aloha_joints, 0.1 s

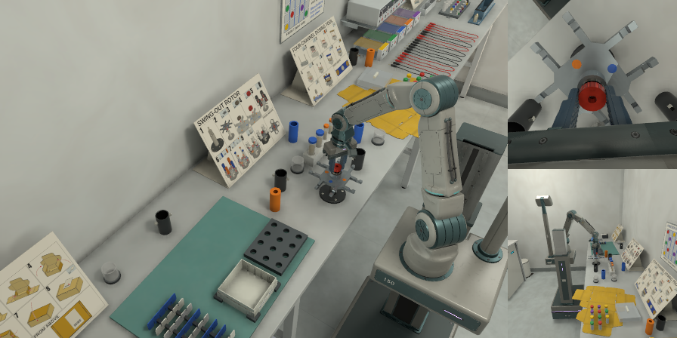R joints 131 23 21 115 -13 43 -158, -115 -408 945, -1 0 -100, 84 -55 0, 33. Torso joints 512. Base. Camera 1043 36 2083, -59 -42 -69, -57 82 -1
[2.283, 0.407, 0.374, 2.013, -0.222, 0.753, -2.766, 0.30, 0.512, 0.000, 0.000, 0.000]

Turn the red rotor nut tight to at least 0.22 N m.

[2.175, 0.395, 0.248, 2.015, -0.143, 0.739, -2.318, 0.20, 0.511, 0.000, 0.000, 0.001]
